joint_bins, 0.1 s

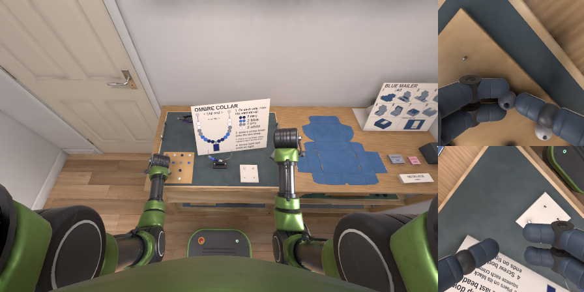R joints 1 -3 117 -25 -83 -143, 480 -273 1028, -1 0 -100, -74 67 0, 20, tips 0 -19 129, 12 18 131, -12 18 131. L joints 8 -2 81 -29 -47 -132, 484 316 817, 0 0 -100, 75 66 1, 5, tips 0 12 128, 12 -10 130, -12 -11 130. Torso joints 780. Base. Camera 100 1 1769, 50 1 -87, 1 -100 0

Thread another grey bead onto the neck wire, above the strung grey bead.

128 128 128 128 128 128 41 128 128 128 128 128 128 128 128 128 128 127 131 129 126 126 0 128 128 128 128 128 128 128 128 128 128 128 128 128
